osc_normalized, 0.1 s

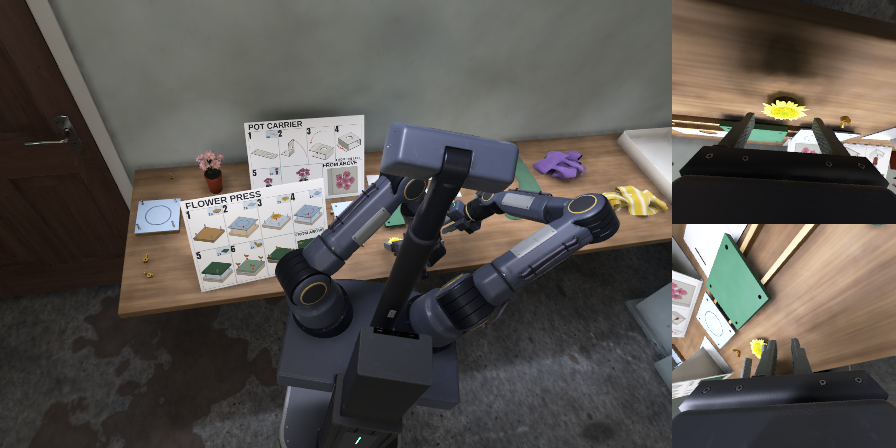R 446 -220 95, 10 47 -88, -21 -85 -48, 20. L 397 -85 40, 61 27 -74, -40 92 0, 83. Base. Camera -432 138 1172, 61 0 -79, 12 -99 9

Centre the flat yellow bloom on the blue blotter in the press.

[0.000, 0.000, 0.000, 0.000, 0.000, 0.000, 0.64, 0.013, 0.006, -0.018, 0.002, -0.005, 0.001, -0.52, 0.000, 0.000, 0.000]
